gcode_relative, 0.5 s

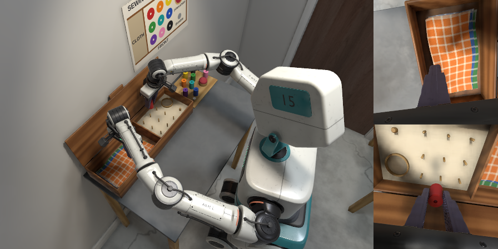R 628 -180 136, 25 -6 -97, 24 97 0, 28. L 591 95 131, 0 0 -100, 97 -24 0, 0. Base. Camera 200 529 1107, 19 -55 -81, -94 -34 1

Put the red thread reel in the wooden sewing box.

T1 G91 G1 X13.4 Y52.3 Z-10.8 A0.0 B0.0 C0.0 S24.8
